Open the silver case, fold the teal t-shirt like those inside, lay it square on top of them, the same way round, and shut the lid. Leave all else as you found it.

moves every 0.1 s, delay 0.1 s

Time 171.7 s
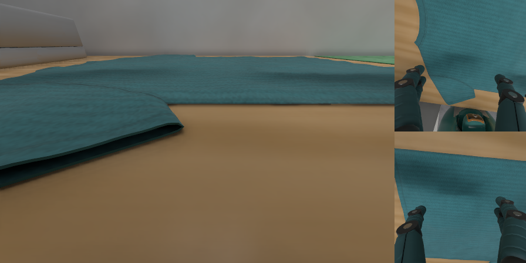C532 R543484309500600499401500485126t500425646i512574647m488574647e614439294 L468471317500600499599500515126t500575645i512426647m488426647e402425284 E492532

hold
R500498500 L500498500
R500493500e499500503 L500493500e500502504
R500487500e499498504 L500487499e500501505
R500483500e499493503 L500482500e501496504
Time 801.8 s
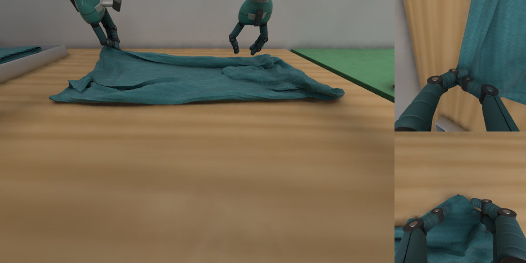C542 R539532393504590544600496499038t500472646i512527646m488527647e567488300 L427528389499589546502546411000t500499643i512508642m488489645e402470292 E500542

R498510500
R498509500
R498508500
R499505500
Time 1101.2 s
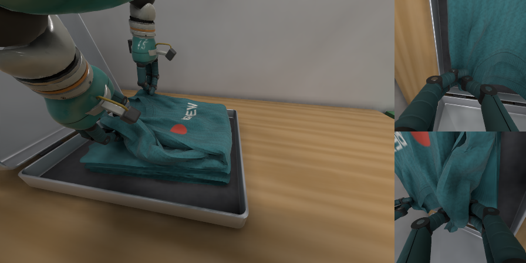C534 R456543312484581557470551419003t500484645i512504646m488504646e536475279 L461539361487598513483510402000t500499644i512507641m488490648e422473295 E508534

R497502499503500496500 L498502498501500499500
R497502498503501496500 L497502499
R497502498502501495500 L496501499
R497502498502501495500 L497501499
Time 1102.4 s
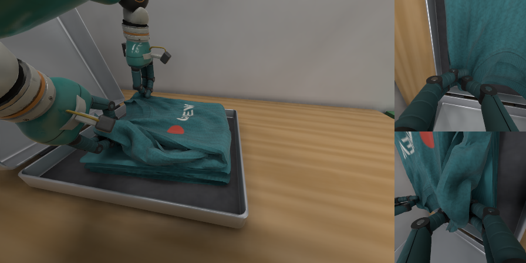C534 R453545310499577564477562425003t500484645i512504646m488504646e523475275 L458540359488598515484513402000t500499644i512507641m488490648e417474294 E508534

hold
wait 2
R499500499
hold
hold
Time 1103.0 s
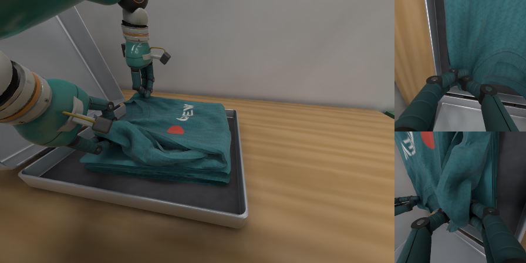C534 R453546310500577564477563425003t500484645i512504646m488504646e523475274 L458541359488598515484513402000t500499644i512507641m488490648e417474294 E508534

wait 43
R499501498
R499501497 L499501500
R499501497500499501500
R499501497 L499501500
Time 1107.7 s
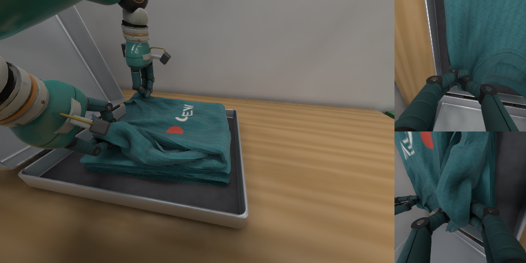C534 R453546309500577564477563425003t500484645i512504646m488504646e523476274 L457541359488598515484513402000t500499644i512507641m488490648e417474294 E508534

R499501497499500501500 L500501500500499500500
R498501496499500501500 L500502500
R499501496
R499501496500499501500 L499501500
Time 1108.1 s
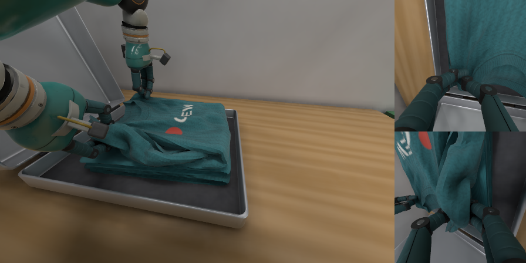C534 R452546308498577564477562425003t500484645i512504646m488504646e523476275 L457541359487598515485513402000t500499644i512507641m488490648e417474294 E508534

R499500497
R499500498500500501500 L500501500
R499501498 L500501500
R499501498
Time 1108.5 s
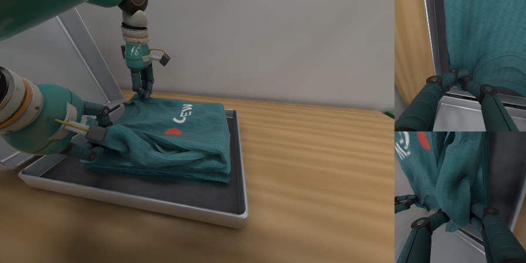C534 R452547307497577564476561425003t500484645i512504646m488504646e523476275 L457542359487598515485513402000t500499644i512507641m488490648e417474294 E508534

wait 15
Rt500514494
Rt500508496i500497497m500498498
Rt500494500i500514501m500515501
Rt500483501i500524501m500527501
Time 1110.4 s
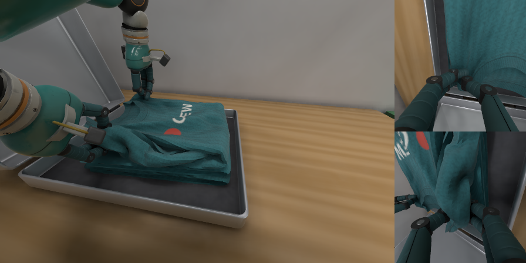C534 R452547306497577564476561425005t500484645i512506646m488506646e523476275 L457542359487598515485513402000t500499644i512507641m488490648e417474294 E508534

Rt500481500i500527500m500527500
Rt500485500
Rt500494500
Ri500504500m500503500
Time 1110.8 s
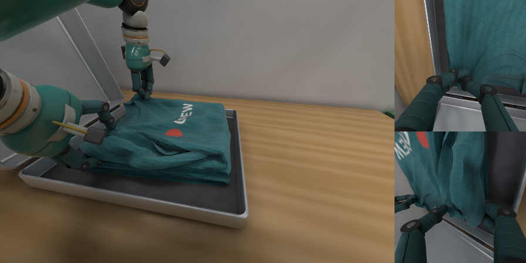C534 R452547306497577564476561425050t500465645i512532646m488533646e523476275 L457542359487598515485513402000t500499644i512507641m488490648e417474294 E508534

hold
R500499500
hold
R501499501
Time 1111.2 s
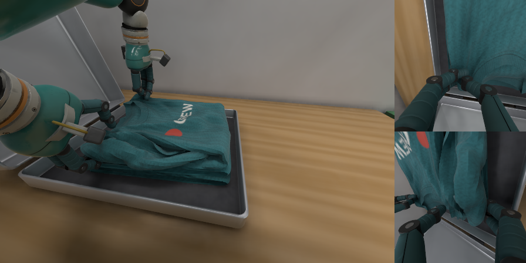C534 R452546306497577564476561425052t500465646i512534647m488534646e523476275 L457542359487598515485513402000t500499644i512507641m488490648e417474294 E508534

R501499501
hold
R500499500
R500499501
R500498501
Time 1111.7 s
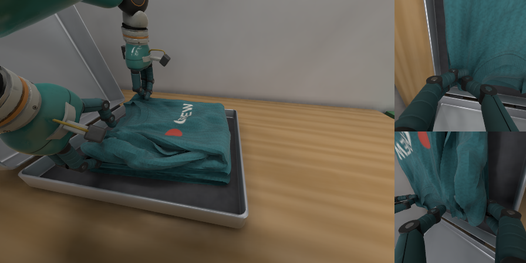C534 R452546307497577564476561425052t500465646i512534647m488534646e523476275 L457542359487598515485513402000t500499644i512507641m488490648e417474294 E508534

hold
R501499500
R501499500
hold
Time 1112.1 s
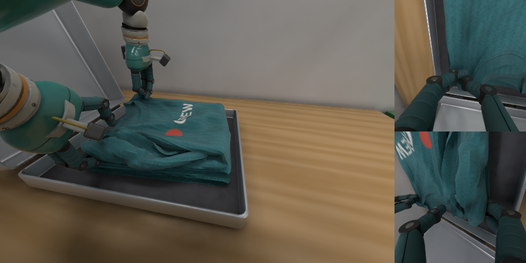C534 R452546307497577564476561425052t500465646i512534647m488534646e524475275 L457542359487598515485513402000t500499644i512507641m488490648e417474294 E508534

R500499501
R500499501
hold
hold
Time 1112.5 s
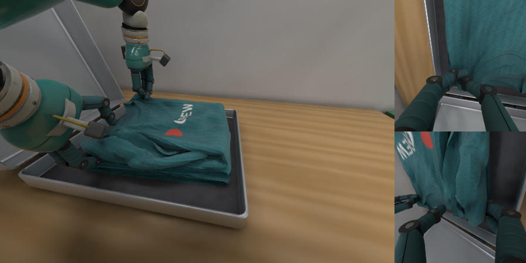C534 R452545307497577564476561425052t500465646i512534647m488534646e524475275 L457542359487598515485513402000t500499644i512507641m488490648e417474294 E508534

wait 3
R500499498499500501500
R500499496497499502500
R499499495497499503500
R499499494497499503500
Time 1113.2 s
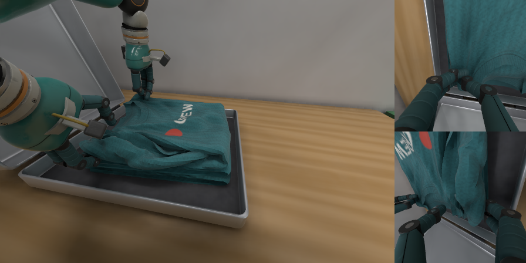C534 R452545305494579561475558422052t500465646i512534647m488534646e525475276 L457542359487598515485513402000t500499644i512507641m488490648e417474294 E508534

R499498493496499503500
R499497492495499504500
R499496491495499504500
R499495490495499503500
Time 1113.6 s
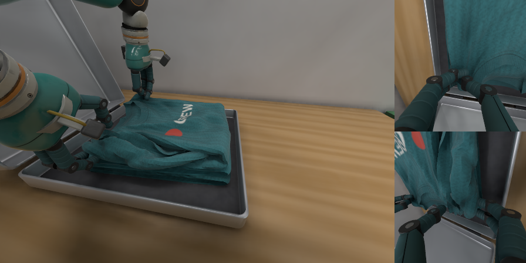C534 R451544302489582556473552419052t500465646i512534647m488534646e529475277 L457542359487598515485513402000t500499644i512507641m488490648e417474294 E508534

R499493489495499502500
R499491488494499502500
R499488491494498502500
R499487493494498502500
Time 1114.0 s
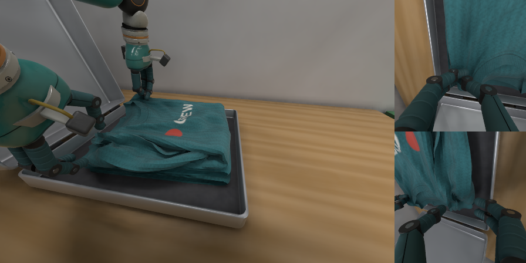C534 R451539297485587548474543414052t500465646i512534647m488534646e531474278 L457542359487598515485513402000t500499644i512507641m488490648e417474294 E508534

R500487496494499502500
R501487497495499502500
R503486498495499501500
R504486498495499501500
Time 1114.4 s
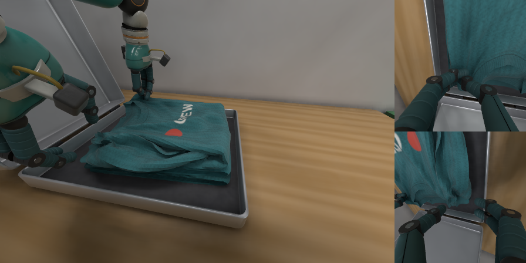C534 R451533295483590540474535410052t500465646i512534647m488534646e535471279 L457542359487598515485513402000t500499644i512507641m488490648e417474294 E508534

R505486499496499501500
R505486500496499501500
R505487499496499500500
R505488499497499500500
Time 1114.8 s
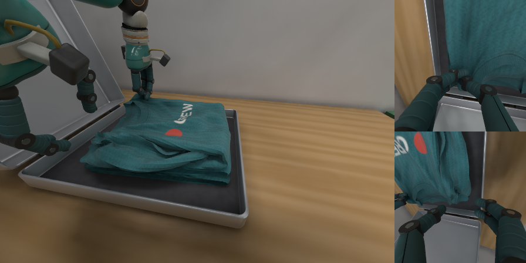C534 R453528295481592536475531408052t500465646i512534647m488534646e538469280 L457542359487598515485513402000t500499644i512507641m488490648e417474294 E508534

R505489500497499501500
R504490500497499501500
R503494500
hold
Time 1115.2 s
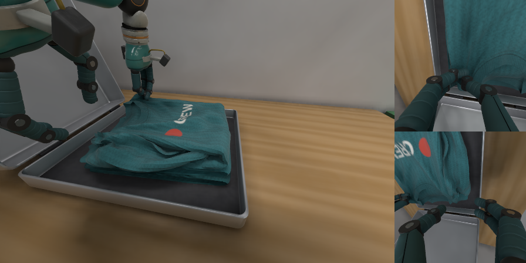C534 R455524295480593532476527407052t500465646i512534647m488534646e541467281 L457542359487598515485513402000t500499644i512507641m488490648e417474294 E508534

hold
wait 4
R501501502499499500500t500492500i500507500m500507500
R502503503498499500500t500484500i500516500m500516500
R503504504498499500500t500478500i500523500m500523500
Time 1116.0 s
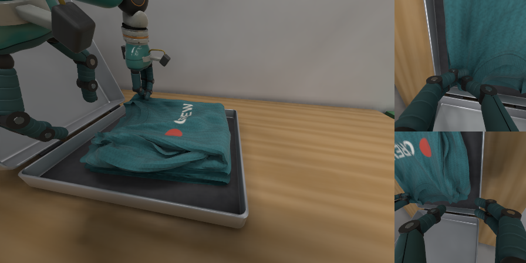C534 R455524295480593531477526406059t500461646i512537647m488537647e542468281 L457542359487598515485513402000t500499644i512507641m488490648e417474294 E508534

R503504505497499500500
R504504506497499500500
R504504506497498500500
R504504506496498500500m500501500
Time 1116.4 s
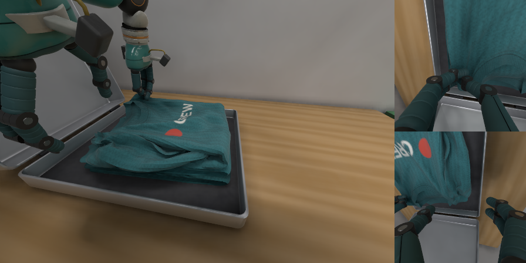C534 R457526297479594526479522405099t500442646i512558647m488558647e544469281 L457542359487598515485513402000t500499644i512507641m488490648e417474294 E508534

R504505506496498500500t500499500
R505505507496498500500
R505505507496498501500
R504505507496498501500
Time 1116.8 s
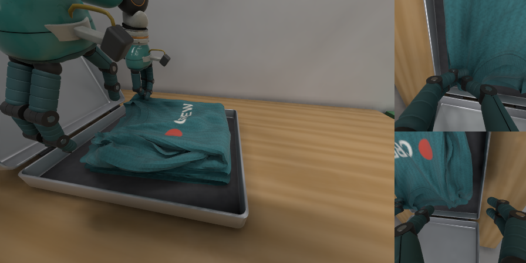C534 R458528300478595521482517403100t500441646i512558647m488558647e546471281 L457542359487598515485513402000t500499644i512507641m488490648e417474294 E508534

R505505507496498500500
R505505506496497500500
R505505506496498500500e503501500
R504505506497498500500
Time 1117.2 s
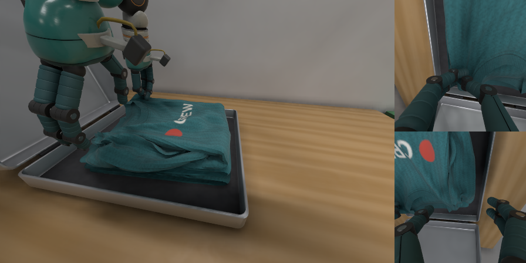C534 R461530303477596513485510402100t500441646i512558647m488558647e547473282 L457542359487598515485513402000t500499644i512507641m488490648e417474294 E508534

R503504506497498500500
R503504505497498500500
R503504505497498500500
R503504505497499500500
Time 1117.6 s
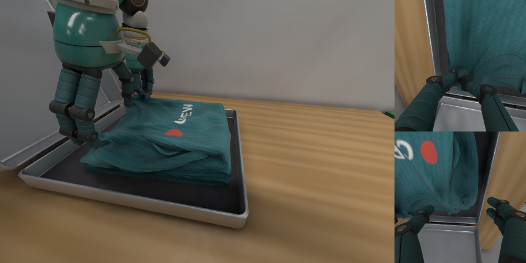C534 R462532305477597509488506401100t500441646i512558647m488558647e548475281 L457542359487598515485513402000t500499644i512507641m488490648e417475294 E508534

R503503503498499500500
hold
R501500501500500500500
hold
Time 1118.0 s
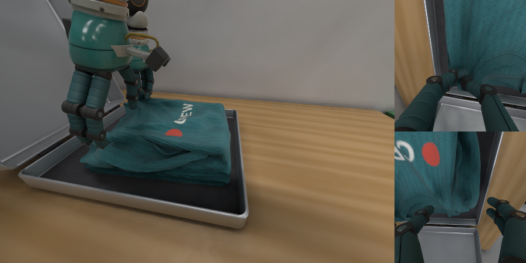C534 R463533306477597506489504401100t500441646i512558647m488558647e548475281 L457542359487598515485513402000t500499644i512507641m488490648e417475294 E508534

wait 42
R499502499
R499505497499500499500
R500508496499500498500
R500509496499500498500
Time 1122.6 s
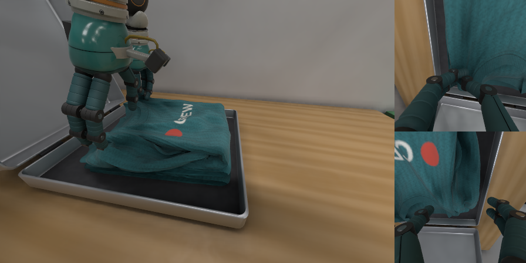C534 R462534305478597505489503401100t500441646i512558647m488558647e547476281 L457542359487598515485513402000t500499644i512507641m488490648e417475294 E508534

R500509496499500498500
R500510497499500497500
R500511497499500497500
R500511498499500498500
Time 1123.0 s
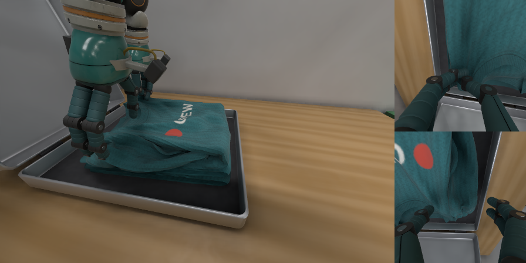C534 R463538304481598504489502401100t500441646i512558647m488558647e545478281 L457542359487598515485513402000t500499644i512507641m488490648e417475294 E508534

R500511499
R500511499500500499500
R501510499
R501509499
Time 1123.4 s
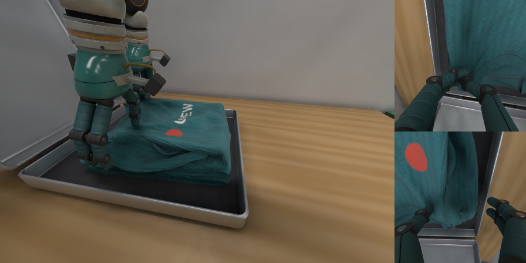C534 R463544303483599504489502401100t500441646i512558647m488558647e544480280 L457542359487598515485513402000t500499644i512507641m488490648e417475294 E508534

R500508500
R500507500
R500504500
hold
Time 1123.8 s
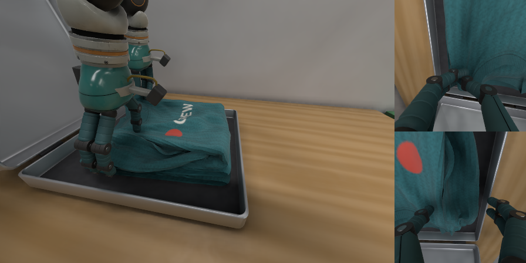C534 R463546303483599504489502401100t500441646i512558647m488558647e544482280 L457542359487598515485513402000t500499644i512507641m488490648e417475294 E508534

hold
R500500500t500501500i500499500m500499500
Rt500509500i500491500m500491500
Rt500512500i500488500m500488500
Ri500488500m500488500
Rt500506500i500488500m500488500
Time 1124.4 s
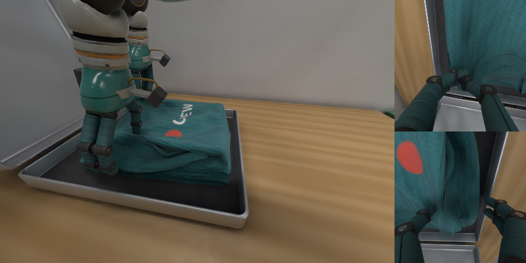C534 R463546303483598504489502401082t500450646i512549647m488549647e544482280 L457542359487598515485513402000t500499644i512507641m488490648e417475294 E508534

Rt500504500i500488500m500488500
Rt500505500i500488500m500488500
Rt500507500i500488500m500488500
Rt500508500i500495500m500495500
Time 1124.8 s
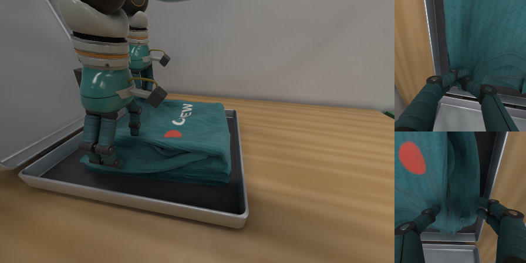C534 R463546303483598504489502401063t500455646i512536647m488536647e544482280 L457542359487598515485513402000t500499644i512507641m488490648e417475294 E508534

Rt500511500i500495500m500495500
Rt500508500i500499500m500499500
Rt500508498i500491498m500491498
Rt500520494i500481495m500481495
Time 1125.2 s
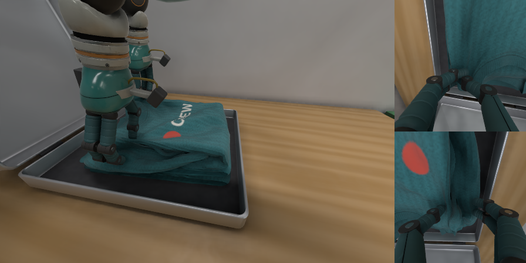C534 R463546303483598504489502401048t500465646i512530647m488530647e544482280 L457542359487598515485513402000t500499644i512507641m488490648e417475294 E508534

Rt500530490i500473492m500473492
Rt500522493i500480495m500480495
Rt500508499i500490499m500490499
Rt500497503i500498502m500498502
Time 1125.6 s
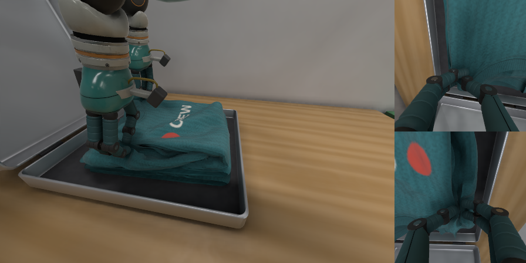C534 R463546303483598504489502401000t500490639i512507641m488507641e544482280 L457542359487598515485513402000t500499644i512507641m488490648e417475294 E508534

Rt500495504i500501503m500500503
Rt500495503m500501502
R500501500t500496503i500502502m500502502
Rt500497502
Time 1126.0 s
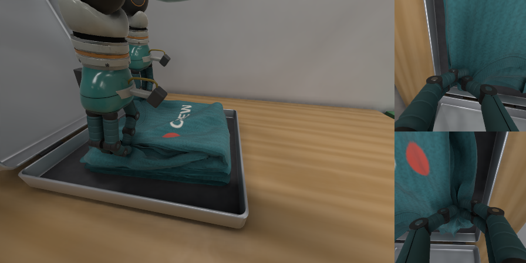C534 R463546303483598504489502401006t500485643i512508644m488507644e544482280 L457542359487598515485513402000t500499644i512507641m488490648e417475294 E508534

Rt500497501i500501501m500502501
Rt500498501i500501501m500501501
Rt500498501m500501501
hold
hold
Rt500499500
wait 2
R500501500
Ri500501501m500501501
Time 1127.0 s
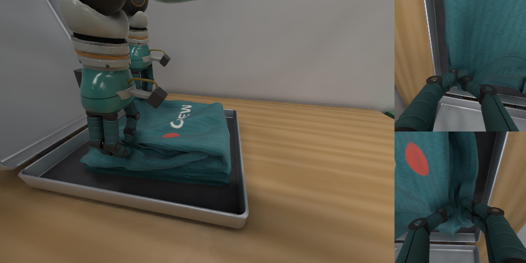C534 R463547303483598504489502401012t500480645i512509646m488510646e544482280 L457542359487598515485513402000t500499644i512507641m488490648e417475294 E508534

hold
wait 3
R500499500t500499501i500501500m500501500
Rt500497500i500506500m500506500
R500498500t500495500i500512500m500512500
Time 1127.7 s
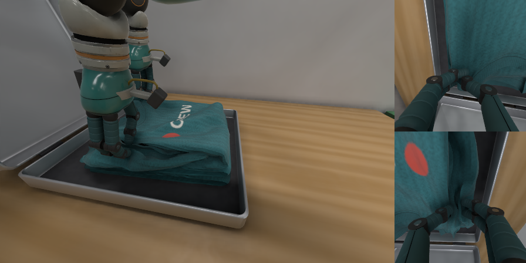C534 R463547303483598504489502401015t500479645i512512647m488512647e544482280 L457542359487598515485513402000t500499644i512507641m488490648e417475294 E508534

R500498499t500495500i500513500m500513500
R500497499
R500498499
R500498499
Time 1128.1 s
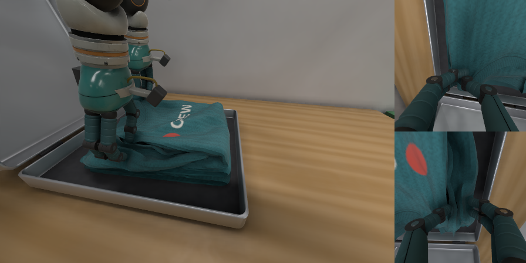C534 R463546303483598504489502401032t500475645i512524647m488524647e544481280 L457542359487598515485513402000t500499644i512507641m488490648e417475294 E508534

R500498499
Rt500499500
R499499499
R499499500
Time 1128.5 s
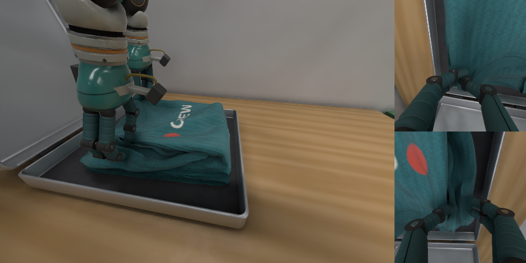C534 R463545302483599504489502401033t500474645i512525647m488525647e544481280 L457542359487598515485513402000t500499644i512507641m488490648e417475294 E508534

R500499500
hold
hold
R500497499
R499493499
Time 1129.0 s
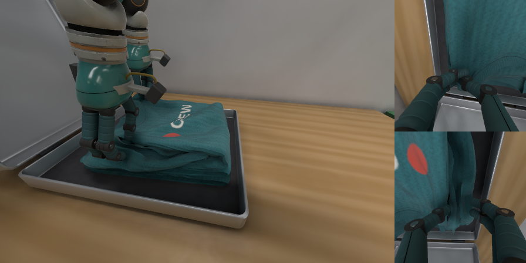C534 R463545302483599504489502401034t500474645i512525647m488525647e544481280 L457542359487598515485513402000t500499644i512507641m488490648e417475294 E508534

R499490499
R500489499
R501487499501500501500
R501486498
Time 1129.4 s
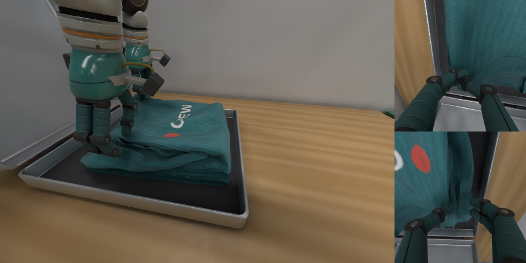C534 R463540302483598504489502401034t500474645i512525647m488525647e545478281 L457542359487598515485513402000t500499644i512507641m488490648e417475294 E508534

R501486498502501501500
R502486498503501502500e508488502
R504486498504500502500e510488502
R506486498503500501500
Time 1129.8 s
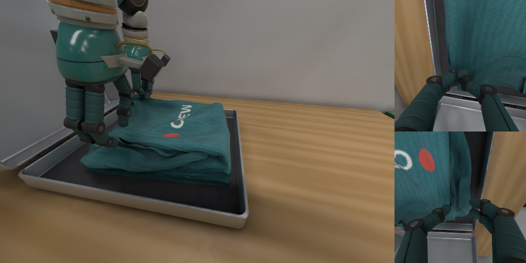C534 R464534301480598508488505401034t500474645i512525647m488525647e549474282 L457542359487598515485513402000t500499644i512507641m488490648e417474293 E508534

R506486498503501501500
R506487498503501502500
R507488498503500502500
R507489498502500501500
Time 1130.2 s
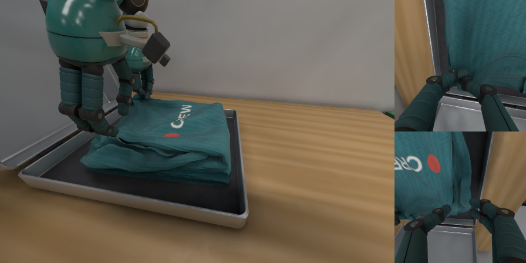C534 R466528300478597513487510401034t500474645i512525647m488525647e553471282 L457542359487598515485513402000t500499644i512507641m488490648e417475294 E508534

R506490499502500501500
R505492499
R503496499501500500500
hold
